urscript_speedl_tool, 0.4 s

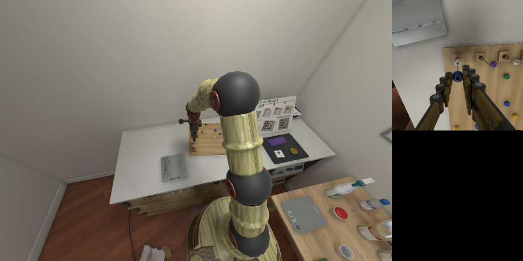R -12 746 546, 0 100 1, -3 -1 100, 20. Base. Head -11 51. Camera 1746, 0 77 63, 100 0 0

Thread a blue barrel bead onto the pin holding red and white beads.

speedl(in_tool([0.003, 0.001, 0.029, 0.00, 0.00, 0.00]), a=5)
rq_move(226)
set_base([0.000, 0.000, 0.000])
set_head([0.00, 0.00])
